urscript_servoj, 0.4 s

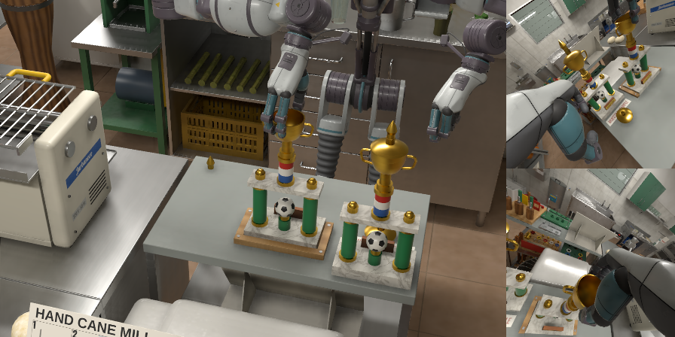R joints 105 36 -81 106 60 -97 82, 718 -83 351, -2 -1 -100, 95 -30 -1, 67, tips 20 13 153, 34 101 154, 8 100 154. L joints 82 72 -62 127 70 -70 35, 577 270 285, 0 0 -100, -94 34 0, 28, tips 24 -24 134, 25 -92 135, 9 -54 93. Torso joints 551. Base. Camera 2157 236 1273, -78 -22 -58, -27 96 0
servoj([1.8283, 0.6300, -1.4179, 1.8452, 1.0398, -1.6927, 1.4317]) # right
rq_move(112) # right
set_thumb([0.020, 0.013, 0.153]) # right
set_index([0.034, 0.101, 0.154]) # right
set_middle([0.008, 0.100, 0.154]) # right
servoj([1.4255, 1.2629, -1.0848, 2.2228, 1.2284, -1.2272, 0.6190]) # left
rq_move(194) # left
set_thumb([0.024, -0.024, 0.134]) # left
set_index([0.025, -0.092, 0.135]) # left
set_middle([0.009, -0.054, 0.093]) # left
set_torso([0.551])
set_base([0.000, 0.000, 0.0000])

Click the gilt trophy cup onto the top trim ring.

servoj([1.8252, 0.6287, -1.4169, 1.8426, 1.0457, -1.6934, 1.4280]) # right
rq_move(144) # right
set_thumb([0.024, 0.048, 0.146]) # right
set_index([0.032, 0.083, 0.152]) # right
set_middle([0.008, 0.083, 0.151]) # right
servoj([1.4194, 1.2644, -1.0888, 2.2228, 1.2267, -1.2231, 0.6192]) # left
set_index([0.024, -0.092, 0.135]) # left
set_middle([0.009, -0.054, 0.092]) # left
set_torso([0.553])
set_base([0.000, 0.000, -0.0001])
